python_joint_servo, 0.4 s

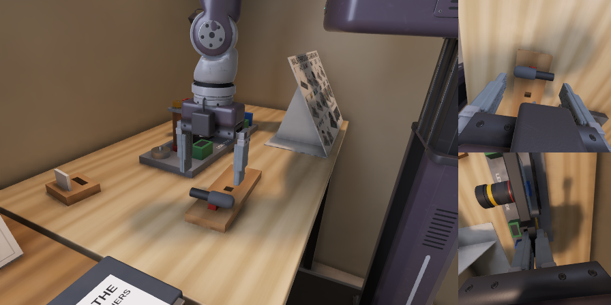R joints -15 50 7 100 1 22 109, 458 -84 215, 0 0 -100, 100 -8 0, 10. L joints 29 20 87 69 -12 4 73, 278 314 97, -1 1 -100, 100 -1 -1, 94. Torso joints 872. Base. Camera 89 729 331, 33 -86 -40, -93 -37 5
right.servo_j([-0.255, 0.880, 0.122, 1.752, 0.012, 0.385, 1.894])
right.gripper.move(0.010)
left.servo_j([0.510, 0.348, 1.518, 1.206, -0.216, 0.068, 1.269])
left.gripper.move(0.094)
torso.move(0.872)
base.move(0.000, 0.000, 0.000)

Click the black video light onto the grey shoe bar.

right.servo_j([-0.255, 0.907, 0.129, 1.734, 0.013, 0.366, 1.893])
right.gripper.move(0.000)
left.servo_j([0.510, 0.350, 1.517, 1.205, -0.215, 0.068, 1.269])
